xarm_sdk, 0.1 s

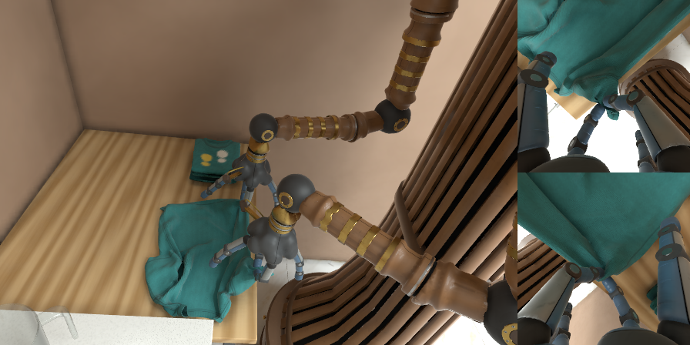R 458 -90 55, 11 5 -99, 14 -99 -4, 1, tips 0 -12 175, 129 0 171, 0 9 174, -116 0 177. L 384 175 81, 17 2 -98, 14 -99 0, 2, tips 0 12 175, 116 0 177, 0 -10 173, -115 0 177. Camera 410 694 827, 1 -77 -63, -99 -11 12
right.set_servo_cartesian([457.7, -90.0, 55.2, -178.0, -6.4, 7.7])
right.set_gripper_position(5)
right.move_thumb(0.0, -11.8, 175.4)
right.move_index(129.0, 0.1, 171.1)
right.move_middle(0.1, 9.0, 173.8)
right.move_ring(-115.9, 0.0, 176.9)
left.set_servo_cartesian([383.5, 175.4, 81.0, -180.0, -10.1, 8.0])
left.set_gripper_position(9)
left.move_thumb(0.0, 11.6, 174.6)
left.move_index(115.9, -0.1, 176.8)
left.move_middle(-0.2, -10.1, 173.2)
left.move_ring(-115.4, 0.1, 176.7)

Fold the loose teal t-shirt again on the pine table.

right.set_servo_cartesian([450.1, -91.0, 52.3, -178.0, -7.0, 7.7])
right.set_gripper_position(3)
right.move_thumb(0.0, -5.2, 171.6)
right.move_index(129.2, 0.1, 171.0)
right.move_middle(0.1, 0.7, 168.5)
right.move_ring(-116.2, 0.0, 176.7)
left.set_servo_cartesian([368.8, 173.4, 73.7, -180.2, -10.9, 8.0])
left.set_gripper_position(1)
left.move_thumb(0.0, 7.6, 171.6)
left.move_index(116.1, -0.1, 176.6)
left.move_middle(-0.2, -2.0, 168.1)
left.move_ring(-115.4, 0.1, 176.6)
